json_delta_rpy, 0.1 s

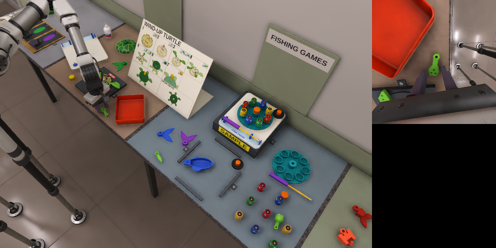R 512 -189 22, 0 0 -100, -97 -23 -1, 35. Base. Camera 221 -1048 1036, 41 42 -81, 73 -68 1

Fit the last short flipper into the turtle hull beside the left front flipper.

{"arm": {"position": {"x": 0.2, "y": 0.1, "z": -2.1}}}
